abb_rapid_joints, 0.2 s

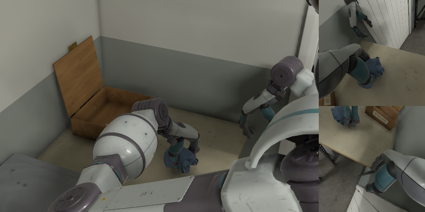R joints -13 28 35 127 44 -93 -10, 326 -509 863, -30 -2 -95, 95 5 -30, 59, tips 21 18 153, 30 98 154, 6 98 155. L joints 72 11 -86 90 81 -57 -39, 494 -258 847, 1 -1 -100, 35 94 -1, 31, tips 21 -31 153, 30 -77 155, 6 -88 154. Torso joints 538. Base. Camera 9 703 1772, 43 -71 -55, -85 -52 1
T_ROB_R: MoveAbsJ [-13.2,28.2,34.9,127.2,43.9,-92.5,-9.7], vmax, fine, tool0;
T_ROB_R: g_MoveTo 59.4;
T_ROB_R: Set_thumb [21.4,18.1,153.3];
T_ROB_R: Set_index [29.6,97.9,154.3];
T_ROB_R: Set_middle [5.9,97.9,154.9];
T_ROB_L: MoveAbsJ [72.3,11.3,-86.2,90.4,81.5,-56.7,-39.3], vmax, fine, tool0;
T_ROB_L: g_MoveTo 31.0;
T_ROB_L: Set_thumb [21.4,-31.3,153.5];
T_ROB_L: Set_index [29.8,-77.3,154.6];
T_ROB_L: Set_middle [5.7,-88.2,154.3];
Set_torso [538.4];
Set_base [0.0,0.0,0.0];

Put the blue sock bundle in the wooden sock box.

T_ROB_R: MoveAbsJ [-13.2,28.2,34.8,127.2,43.8,-92.5,-9.7], vmax, fine, tool0;
T_ROB_R: g_MoveTo 59.5;
T_ROB_R: Set_thumb [21.5,17.9,153.6];
T_ROB_R: Set_middle [5.9,97.5,154.9];
T_ROB_L: MoveAbsJ [74.7,12.1,-85.1,93.4,80.3,-56.6,-32.6], vmax, fine, tool0;
T_ROB_L: g_MoveTo 28.9;
T_ROB_L: Set_thumb [21.7,-32.4,153.3];
T_ROB_L: Set_index [29.8,-75.5,154.2];
